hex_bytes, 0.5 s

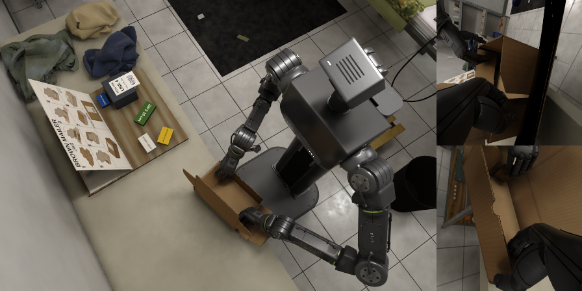R 76 1312 390, -26 95 20, -28 12 -95, 36, tips 12 15 104, 17 63 105, 4 63 105, -10 63 102, -24 65 92. L 148 1326 177, -47 83 -29, 47 -4 -88, 0, tips 12 -37 103, 17 -48 106, 4 -45 104, -10 -42 102, -23 -42 91. Base. Camera 2189, 3 94 35, 100 -3 0

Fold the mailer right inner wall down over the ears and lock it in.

6C88378AD6127E63A46507FF7F68068018168017FF81780180086480680581B7FC8007FC7FE800800800FF5800800800800800800800800800800800800800800800800800800
